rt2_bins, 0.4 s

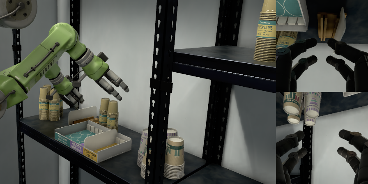R 433 -256 953, 66 -28 -69, 39 92 0, 60, tips 18 -38 147, 18 38 147, -18 38 147, -18 -38 147. L 564 115 795, 61 -5 -79, 9 100 0, 18, tips 18 17 146, 18 -17 146, -18 -16 146, -18 16 146. Base. Camera -327 -954 1215, 76 60 -25, 63 -77 5

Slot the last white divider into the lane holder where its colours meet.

0 128 128 128 128 128 128 133 128 128 128 128 128 128 128 128 128 128 128 128 145 162 125 128 133 128 220 128 128 128 128 128 128 128 128 128 128 128 128 128 128 128
